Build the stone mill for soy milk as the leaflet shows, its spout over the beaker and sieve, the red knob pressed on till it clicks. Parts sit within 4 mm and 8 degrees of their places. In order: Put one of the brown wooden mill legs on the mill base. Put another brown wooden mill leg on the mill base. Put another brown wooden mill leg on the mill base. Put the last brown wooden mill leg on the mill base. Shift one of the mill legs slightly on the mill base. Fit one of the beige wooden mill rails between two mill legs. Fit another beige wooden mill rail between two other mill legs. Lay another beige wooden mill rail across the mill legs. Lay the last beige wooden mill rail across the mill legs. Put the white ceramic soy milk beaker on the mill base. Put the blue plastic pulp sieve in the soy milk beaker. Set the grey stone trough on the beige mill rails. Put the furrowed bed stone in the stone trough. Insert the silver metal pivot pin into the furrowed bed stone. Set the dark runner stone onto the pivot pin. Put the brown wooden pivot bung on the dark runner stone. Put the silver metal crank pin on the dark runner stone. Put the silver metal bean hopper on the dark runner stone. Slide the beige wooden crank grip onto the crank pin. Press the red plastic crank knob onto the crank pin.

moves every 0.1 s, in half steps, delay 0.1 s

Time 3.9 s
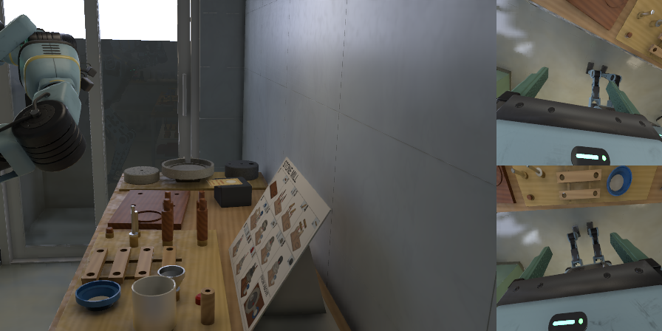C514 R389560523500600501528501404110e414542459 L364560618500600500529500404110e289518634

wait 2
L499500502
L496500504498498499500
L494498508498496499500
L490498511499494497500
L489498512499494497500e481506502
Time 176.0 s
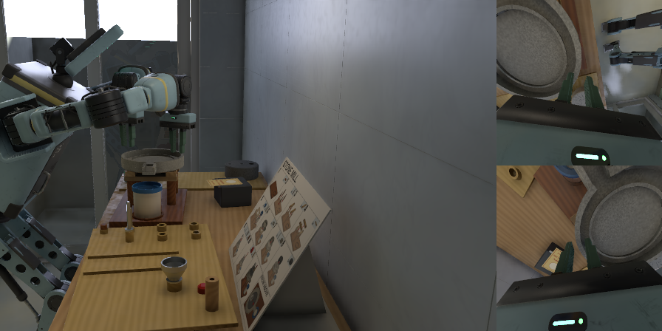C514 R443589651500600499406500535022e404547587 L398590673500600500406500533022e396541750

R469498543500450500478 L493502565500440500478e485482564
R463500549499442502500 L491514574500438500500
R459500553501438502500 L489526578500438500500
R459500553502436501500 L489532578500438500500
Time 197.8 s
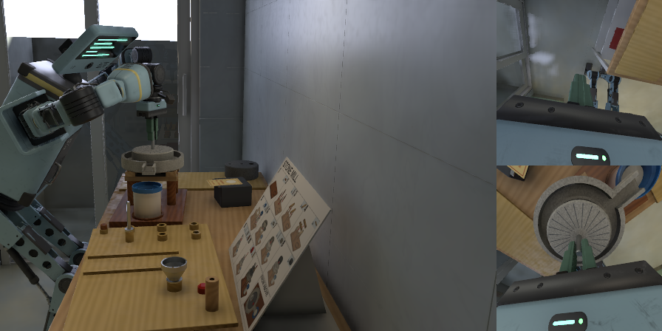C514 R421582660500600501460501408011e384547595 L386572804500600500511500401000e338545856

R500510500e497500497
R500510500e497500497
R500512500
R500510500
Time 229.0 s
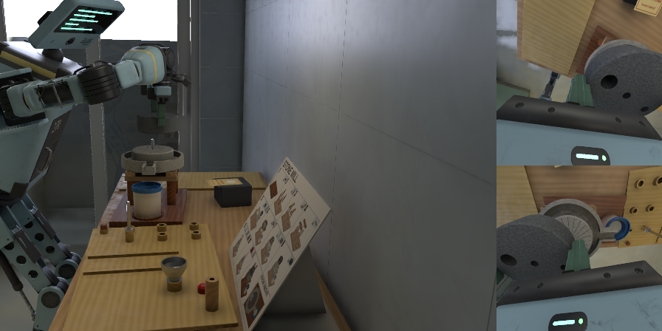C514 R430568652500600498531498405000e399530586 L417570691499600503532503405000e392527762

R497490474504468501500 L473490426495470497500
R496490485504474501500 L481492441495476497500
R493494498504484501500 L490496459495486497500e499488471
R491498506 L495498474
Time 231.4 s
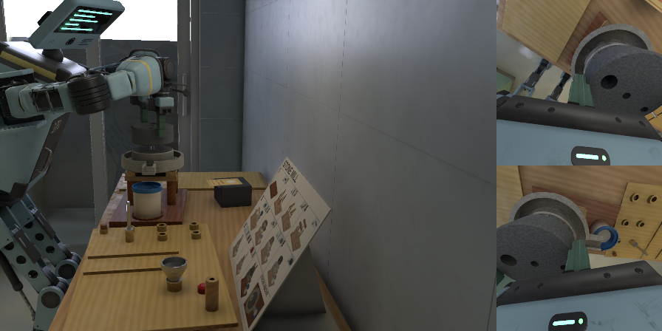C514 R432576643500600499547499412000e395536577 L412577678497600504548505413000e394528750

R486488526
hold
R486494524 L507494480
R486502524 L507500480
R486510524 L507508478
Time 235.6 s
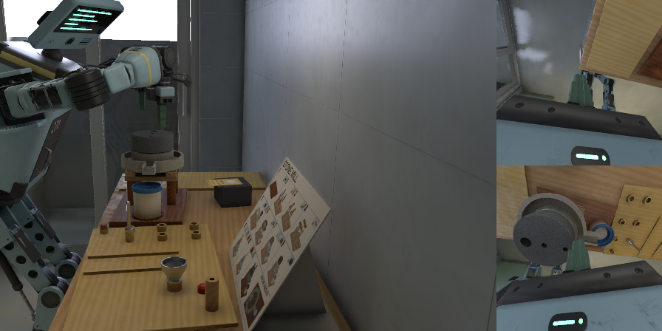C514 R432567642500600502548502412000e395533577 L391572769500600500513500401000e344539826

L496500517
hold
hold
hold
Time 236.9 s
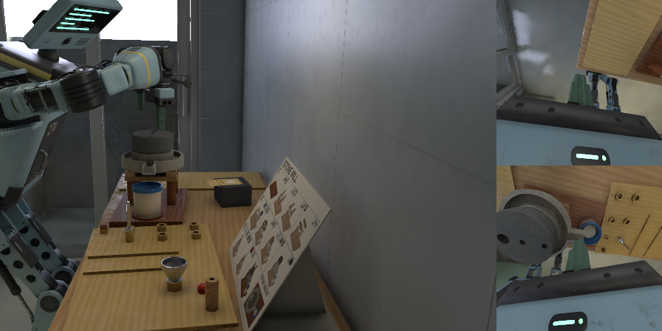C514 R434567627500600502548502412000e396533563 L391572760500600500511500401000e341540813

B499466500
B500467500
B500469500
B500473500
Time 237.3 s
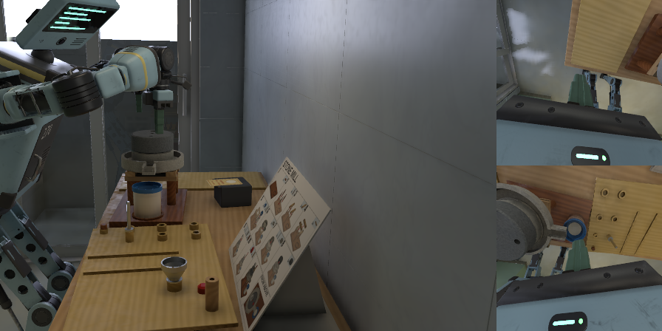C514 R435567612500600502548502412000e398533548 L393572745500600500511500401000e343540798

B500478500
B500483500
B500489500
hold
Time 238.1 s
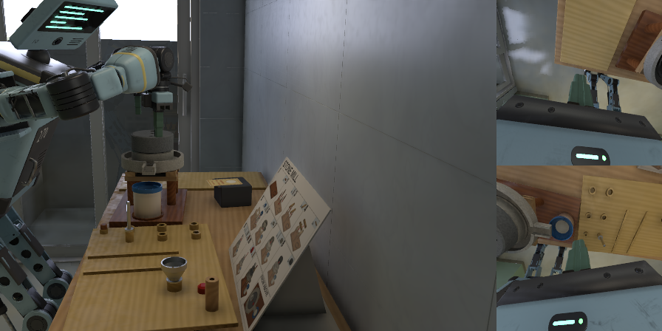C514 R436567602500600502548502412000e399533537 L394572735500600500511500401000e344540787

hold
hold
hold
R493510498500504500536
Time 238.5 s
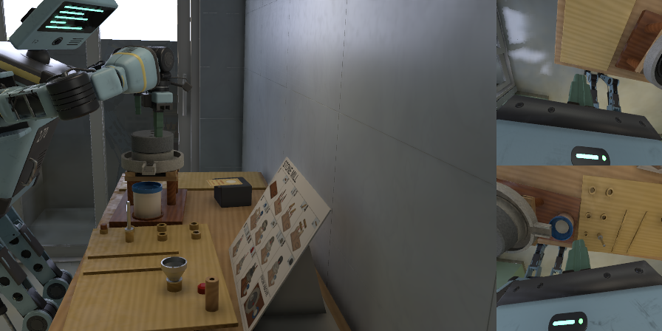C514 R437567601500600502548502412000e399533537 L394572734500600500511500401000e344540787

R483522492500508500500
R469544485500514500500
R458560480500520500500
R446576477500526500500
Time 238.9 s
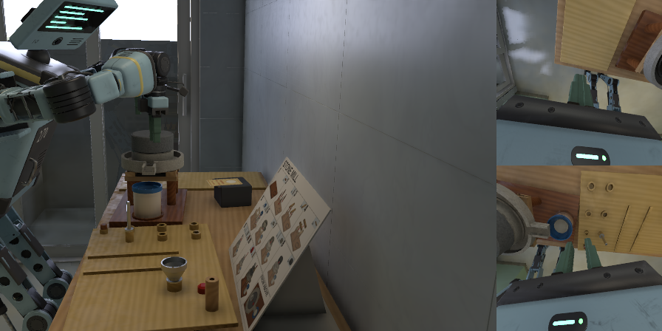C514 R433572600500600502542502409029e397535533 L394572734500600500511500401000e344540787

R442582474498530501500
R440584474498528501500
R440584474500528500500e460528459
R440584474500528500500
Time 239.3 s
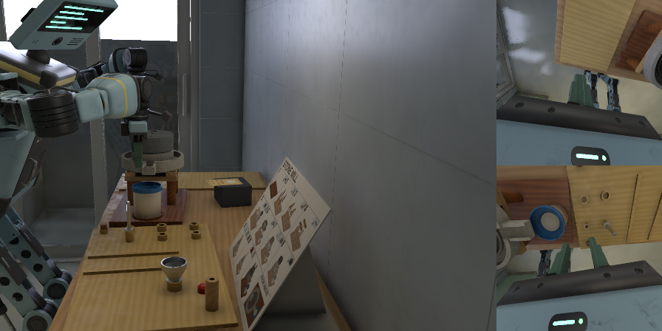C514 R421590595500600501523501403036e390543524 L394572734500600500511500401000e344540787

R439584472500528500500
R440584474500528500500
R440584474500528500500
R446578477498528501500
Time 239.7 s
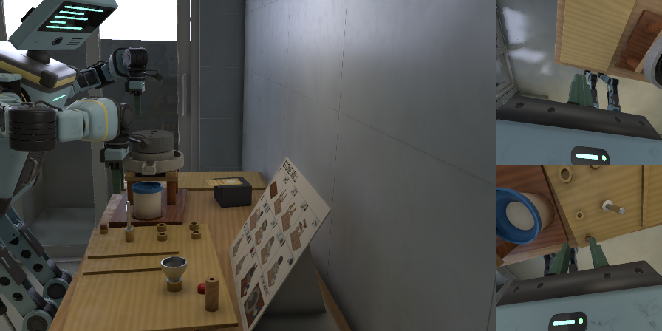C514 R408608589501600501502500400036e381550517 L394572734500600500511500401000e344540787

R453570479498524501500
R472552487501514502500
R488534495
R498516499500500500500
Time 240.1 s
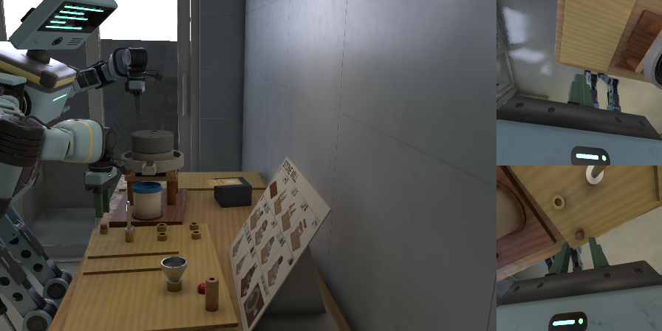C514 R399624585500600500485500401036e375556513 L394572734500600500511500401000e344540787

R498506501
hold
hold
R502506499
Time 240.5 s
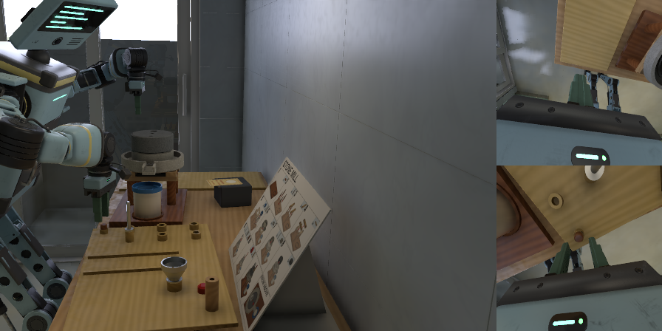C514 R398626584500600500485500401036e375557513 L394572734500600500511500401000e344540787

R504512499
R504522499e505502503
R504530501e507504504
R502526501
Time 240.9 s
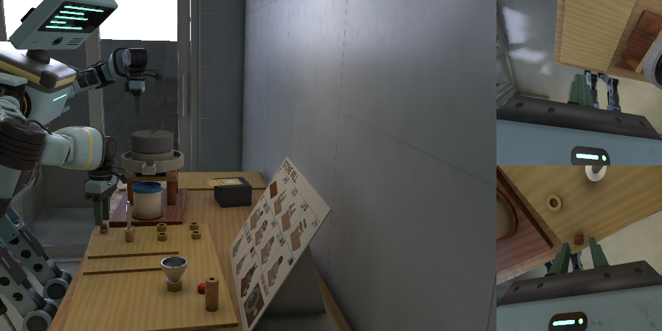C514 R399629584500600500485500401036e375557513 L394572734500600500511500401000e344540787

R500518500
hold
hold
R500500500500500500464
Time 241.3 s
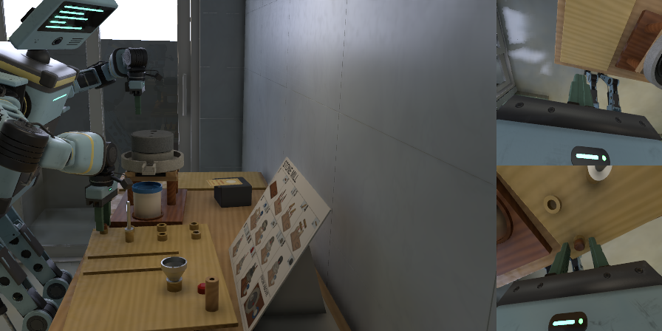C514 R399633584500600500485500401036e376559514 L394572734500600500511500401000e344540787

hold
hold
hold
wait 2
R500488500
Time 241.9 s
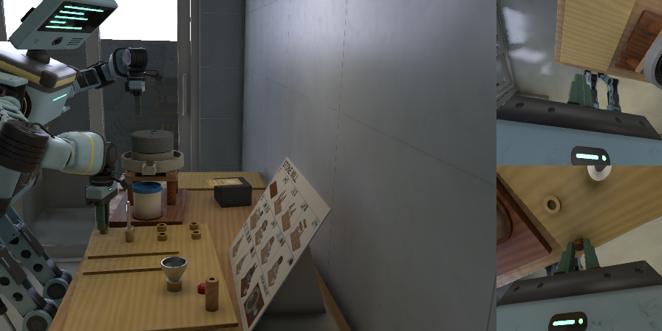C514 R399633584500600500485500401018e376559514 L394572734500600500511500401000e344540787

R500474500
R500460500
R500452500
R500450500
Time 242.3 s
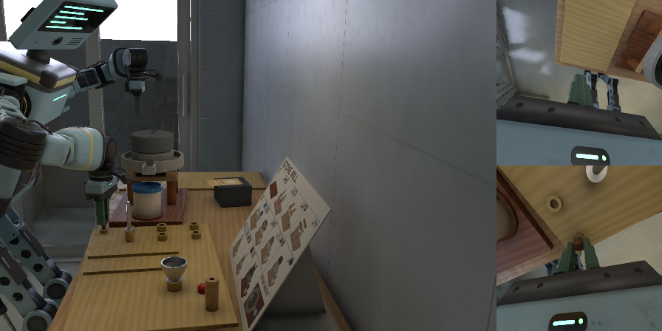C514 R399628584500600500485500401018e375557513 L394572734500600500511500401000e344540787

R503448503
R507448521500498500500
R512446540500496500500
R518440560500494500500e560478540
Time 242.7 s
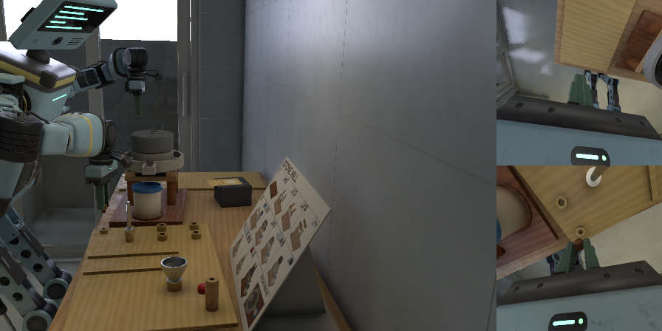C514 R400616586500600500486500401018e376553513 L394572734500600500511500401000e344540787

R521434571500492500500e573470558
R524430576500492500500e573466566
R522430577500494500500
R522428577500492500500
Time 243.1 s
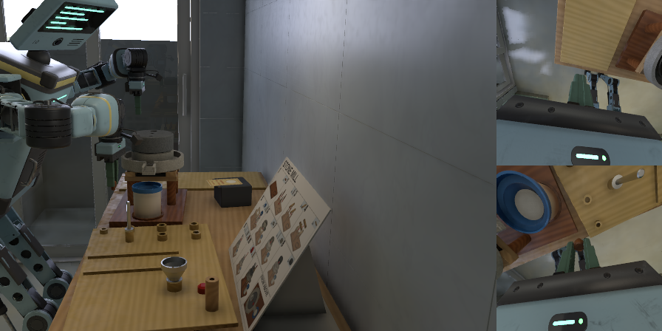C514 R404602600500600500491500400018e391548525 L394572734500600501511501401000e344540787

R522432577500492500500
R524430578502492499500
R524430576502492499500
R522430577499492498500e533450578
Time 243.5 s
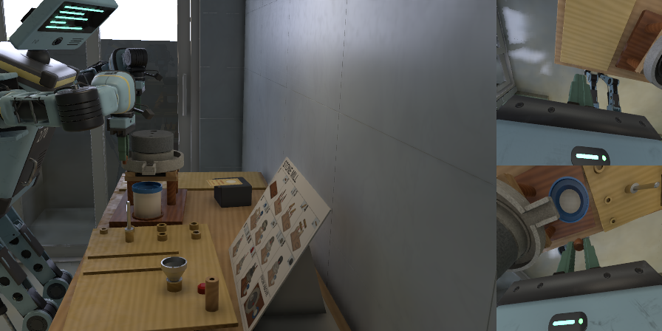C514 R409587617500600500497500400018e403540541 L394572734500600501511500401000e344540787

R522432577499492498500
R521436573500494500500
R519446565500494500500
R519464565502494499500
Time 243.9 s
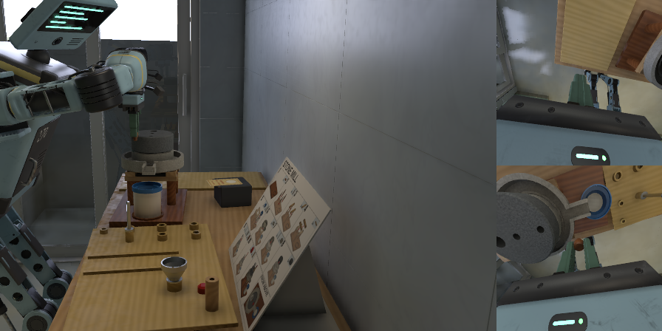C514 R413572634500600500502500400018e409530558 L394572734500600500511500401000e344540787

R520484567502494499500
R522496577502492499500
R524500583499492498500
R520504569499494498500
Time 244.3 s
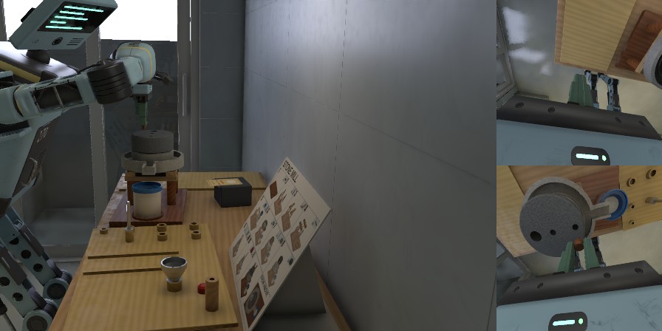C514 R417567649500600501507501400018e412528573 L394572734500600501511501401000e344540787

R515506548501494498500
R508514523
R502518508
R501514502
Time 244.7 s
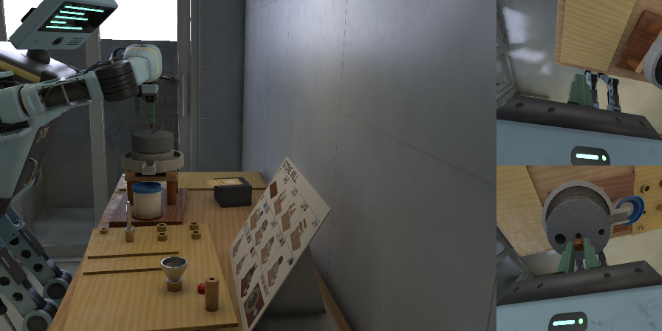C514 R421568660501600501511500401018e412528584 L394572734500600500511500401000e344540787

R500506500
hold
hold
hold
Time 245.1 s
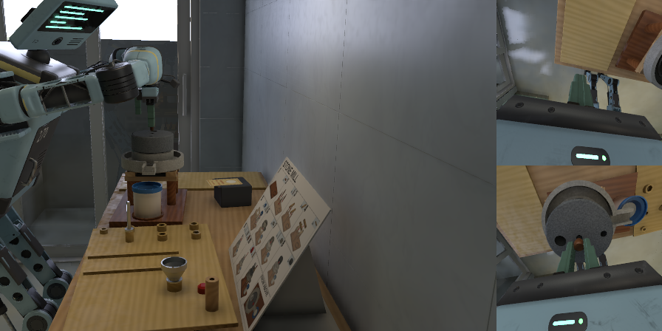C514 R421570660501600501511501401018e413529584 L394572734500600500511500401000e344540787

R500504500
R502506499499500502500
R502510499
R502510499
R500510500e499498498
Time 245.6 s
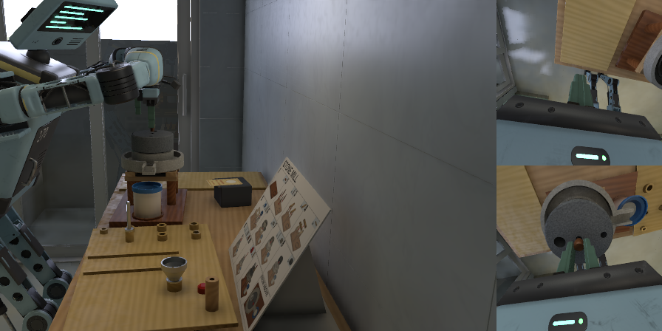C514 R421571660500600500511500401018e413530585 L394572734500600500511500401000e344540787

R500510500
R500510500
R500512500
R500510500
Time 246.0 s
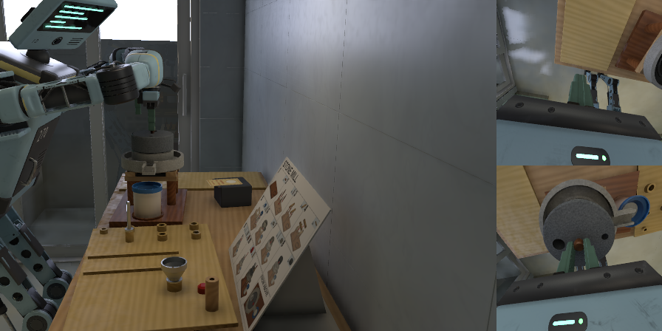C514 R421573660500600500511500401018e413530584 L394572734500600500511500401000e344540787

R500510500
R500510500
R500510500
hold
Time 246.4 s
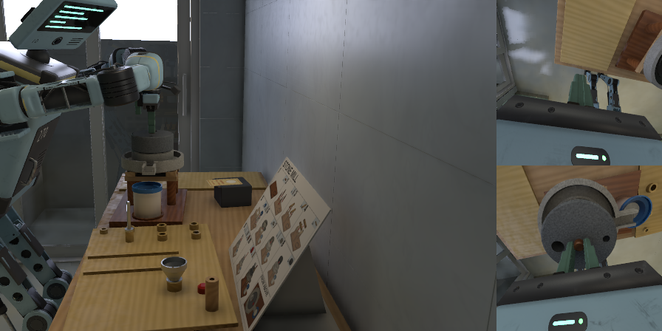C514 R421575660500600500511500401018e413531584 L394572734500600500511500401000e344540787

hold
R500500500
hold
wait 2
R500500500500500500518
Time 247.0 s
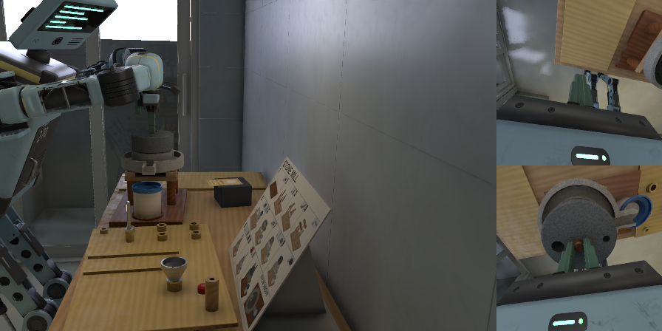C514 R421575660500600500511500401018e413532584 L394572734500600500511500401000e344540787

hold
hold
hold
R500498500
R500490500
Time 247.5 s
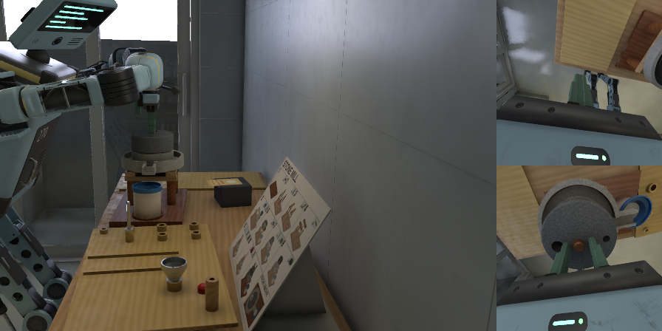C514 R421575660500600500511500401036e413532584 L394572734500600500511500401000e344540787

R501476496
R500462485500502500500
R501458471
R499474449500504500500
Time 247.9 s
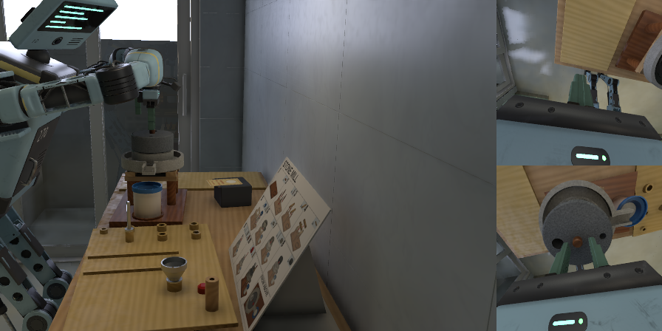C514 R421571659500600500511500401036e413529583 L394572734500600500511500401000e344540787

R500494428500506500500
R499510409501508502500
R498518405499508502492
R498520414498508501500
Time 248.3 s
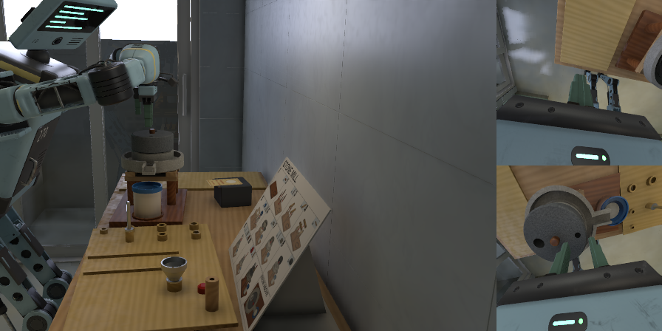C514 R421568644500600501507501400036e411529569 L394572734500600500511500401000e344540787

R498524422500506500500e478510423
R498532420500506500500e473514420
R498540414498508501500
R499544407499508502500
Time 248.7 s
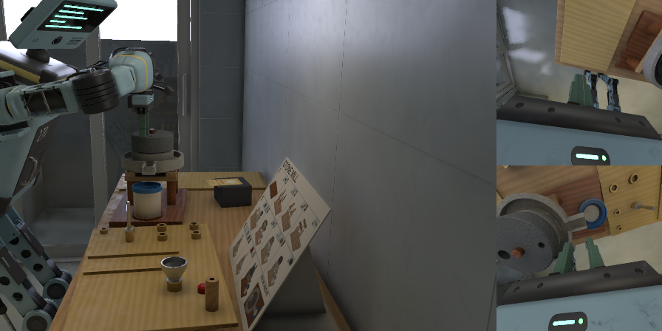C514 R421574626500600501502501400028e407533551 L394572734500600500511500401000e344540787

R499544407500508500500
R498546405500508500500
R496544406500508500500
R498544405498508501500
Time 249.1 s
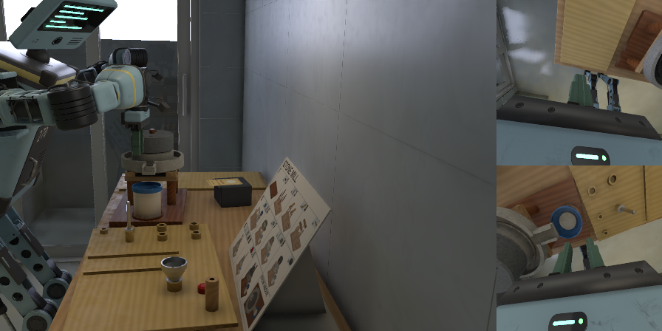C514 R420584606500600500495500400028e397540533 L394572734500600500511500401000e344540787

R498546405498508501500
R498546405500508500500
R497544408500508500500e430512446
R499542416498508501500
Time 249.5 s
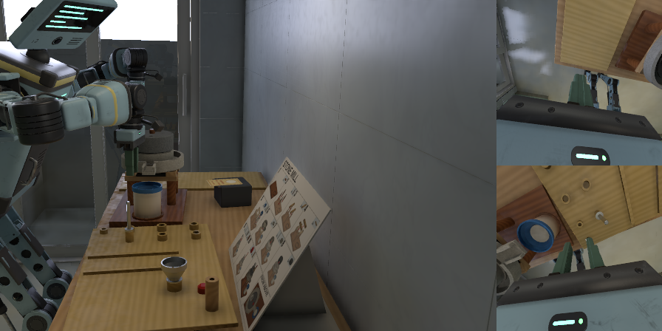C514 R420593585500600500489500401028e383546518 L394572734500600500511500401000e344540787

R500538436500506500500
R499534463
R500524485
hold
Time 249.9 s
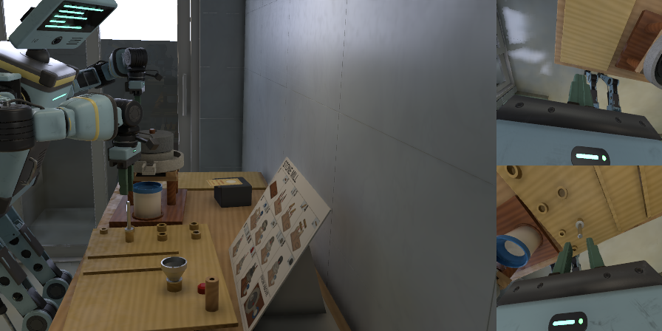C514 R420602571500600500485500401028e372548511 L394572734500600500511500401000e344540787

R500502500
hold
hold
R504508499
R508518498
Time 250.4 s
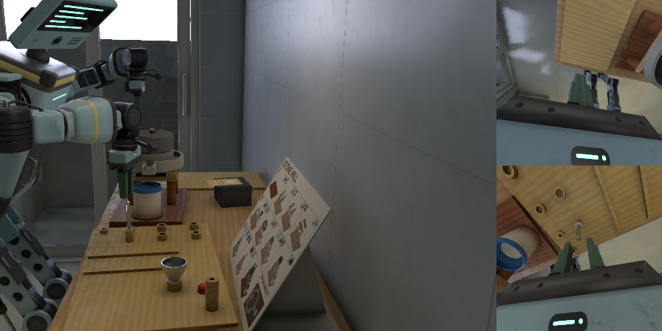C514 R420603571500600500485500401028e372549510 L394572734500600500511500401000e344540787

R508532498
R504542501
R500546500
R498546501
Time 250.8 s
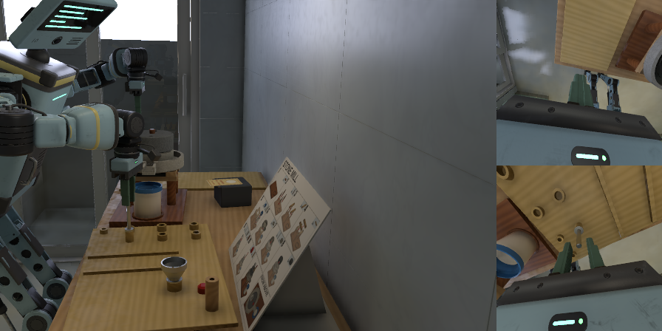C514 R421610570500600500485500401028e373550511 L394572734500600500511500401000e344540787

R500538500
R500526500
R500512500
hold
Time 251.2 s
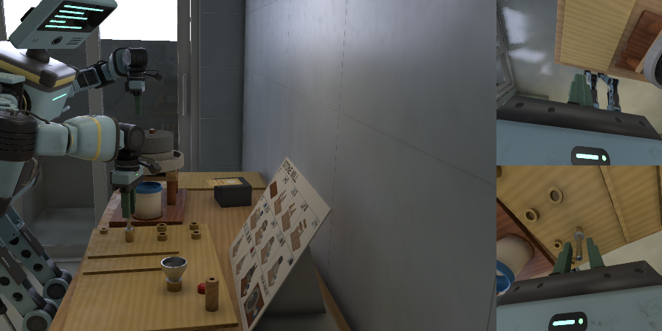C514 R421618570500600500485500401028e373553511 L394572734500600500511500401000e344540787

R500500500
R500500500500500500472
hold
hold
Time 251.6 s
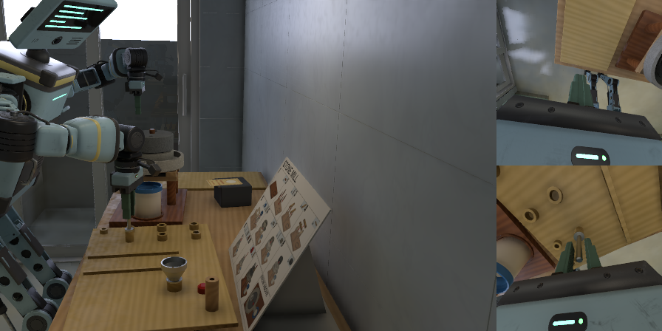C514 R421618570500600500485500401014e373553511 L394572734500600500511500401000e344540787

hold
hold
hold
R500488500
R500474500
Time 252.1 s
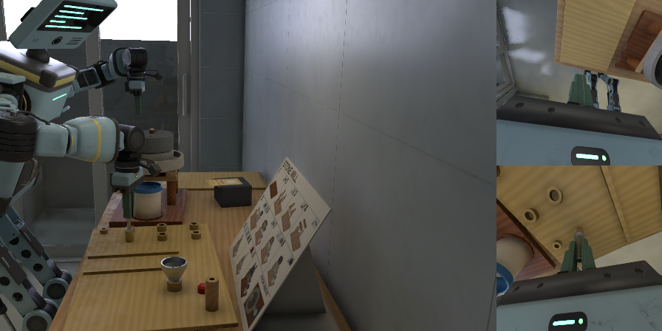C514 R421618570500600500485500401009e373553511 L394572734500600500511500401000e344540787

R500460500
R500450500
R502446499
R502448499e499478498
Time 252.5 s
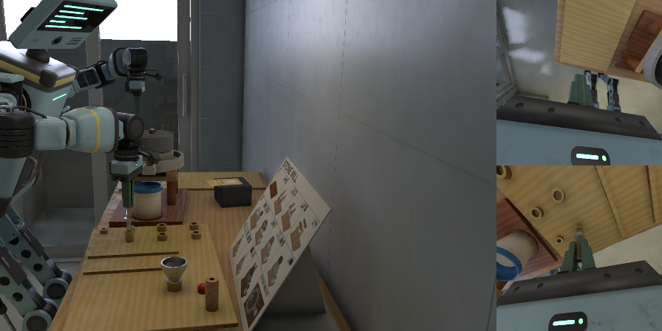C514 R421609570500600500485500401009e372551511 L394572734500600500511500401000e344540787

R501448504
R501448510
R500450531498500501500
R501452553
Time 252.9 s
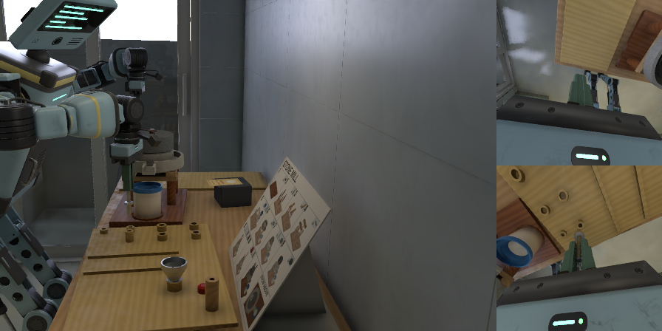C514 R421598572500600500485500401009e373547511 L394572734500600500511500401000e344540787

R503446574
R501442584
R502438588e565466558
R502438588
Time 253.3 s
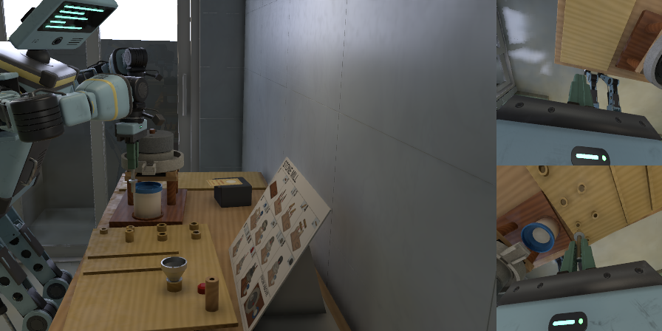C514 R421586588500600499485499401009e385543519 L394572734500600501511500401000e344540787

R500438589
R500440589501500498500
R503438590
R503438590e541454578
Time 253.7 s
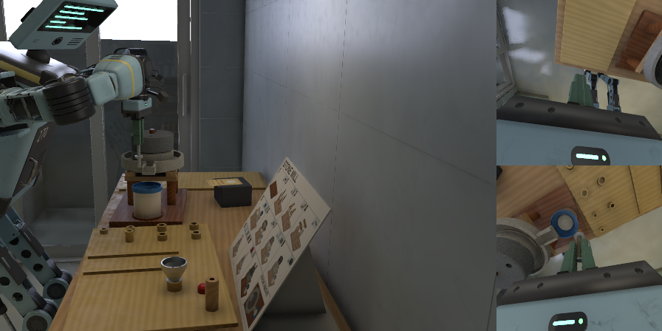C514 R421572607500600500485500401009e397536534 L394572734500600501511501401000e344540787

R502440588e536448582
R502440588500500500500e521436581
R500442589e516438587
R502442586
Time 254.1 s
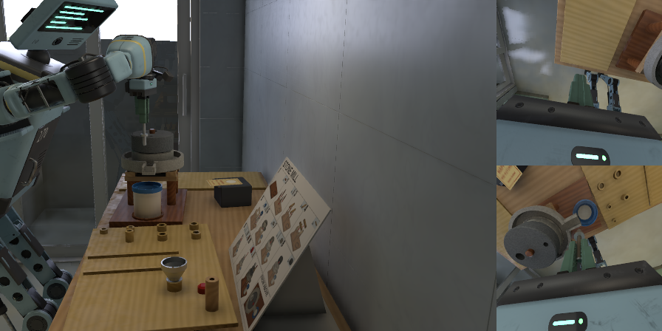C514 R422559627500600500485500401009e405525552 L394572734500600501511501401000e344540787

R502464578
R501478568
R500494556
R500504541
